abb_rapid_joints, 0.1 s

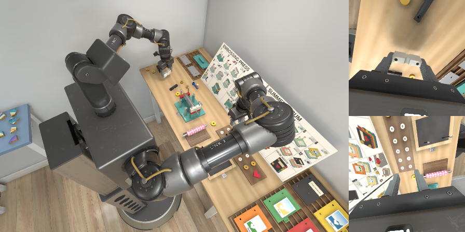R joints 109 15 -120 89 -66 19 79, 570 -158 211, 0 0 -100, -99 12 0, 40. L joints 93 50 -124 79 -59 7 40, 534 484 63, 0 0 -100, 98 18 0, 69. Torso joints 783. Base. Camera 68 -413 1027, 27 47 -84, 84 -54 -4
T_ROB_R: MoveAbsJ [108.8,15.5,-119.6,88.9,-66.0,18.7,79.4], vmax, fine, tool0;
T_ROB_R: g_MoveTo 39.7;
T_ROB_L: MoveAbsJ [92.7,50.3,-123.8,78.9,-58.9,7.4,40.4], vmax, fine, tool0;
T_ROB_L: g_MoveTo 68.7;
Set_torso [782.5];
Set_base [0.0,0.0,0.0];

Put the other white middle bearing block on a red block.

T_ROB_R: MoveAbsJ [108.6,15.6,-119.7,88.9,-65.8,18.5,79.3], vmax, fine, tool0;
T_ROB_L: MoveAbsJ [100.1,50.0,-123.6,87.0,-64.6,7.9,44.0], vmax, fine, tool0;
T_ROB_L: g_MoveTo 59.0;
Set_torso [783.9];
